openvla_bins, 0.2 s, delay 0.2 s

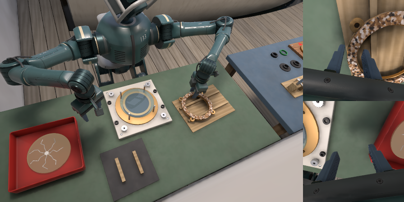R -242 49 720, -12 53 84, -60 64 -49, 60. L 231 -44 968, -11 53 84, 14 84 -52, 35. Base. Camera 1652, 11 -53 -84

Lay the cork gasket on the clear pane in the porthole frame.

128 128 128 128 128 128 81 128 128 128 128 128 128 26 128 128 128
